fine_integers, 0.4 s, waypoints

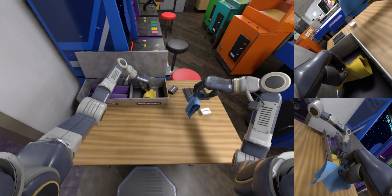R 442 -242 233, 17 33 -93, 43 82 37, 0, tips 17 43 122, 20 59 125, 4 57 125, -12 53 122, -27 55 109. L 626 3 71, 0 -17 -98, -2 98 -17, 0, tips 18 -43 122, 21 -59 125, 4 -57 124, -13 -54 122, -28 -56 109. Base. Head 0 52. Camera 109 -1 644, 61 0 -79, 0 -100 0
44175,-24180,23254,7137,29129,5652,27,1651,4293,12237,2035,5892,12539,358,5748,12471,-1239,5264,12218,-2745,5465,10900,62633,319,7133,-380,31266,-2756,0,1841,-4321,12183,2126,-5881,12498,406,-5652,12402,-1291,-5364,12195,-2808,-5576,10942,0,0,0,-7,9081

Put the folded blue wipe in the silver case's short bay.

44167,-24176,23264,7136,29128,5658,0,1779,6005,11474,1997,4570,12036,425,5218,12278,-1234,5223,12205,-2734,5508,10901,62689,770,6807,-394,31294,-2609,0,1758,-5832,11498,2042,-4597,11996,433,-5367,12267,-1288,-5418,12186,-2800,-5573,10943,-5,-18,-1,-10,9081
